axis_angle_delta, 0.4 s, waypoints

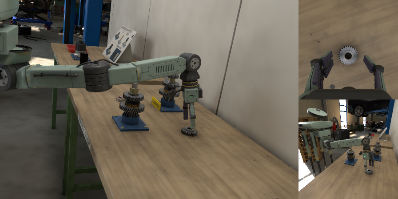R 927 -117 56, 20 -3 -98, -17 -99 0, 86. Base. Camera 458 -1205 496, 24 92 -30, 97 -21 14

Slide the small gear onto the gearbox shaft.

position: 0.7 -0.1 -3.4; rotation: 0.53 0.85 -0.04 0.3; gripper: 7.5
base: 0.0 0.0 0.0
